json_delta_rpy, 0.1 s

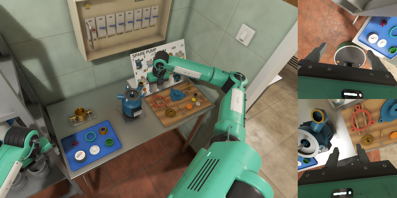R 522 -478 204, 1 0 -100, -50 -87 -1, 47. L 608 155 205, 0 0 -100, 0 -100 0, 110. Base. Camera 155 158 996, 34 -54 -77, -78 -62 9

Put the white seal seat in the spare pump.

{"right": {"position": {"x": -13.3, "y": -16.6, "z": -9.3}}}
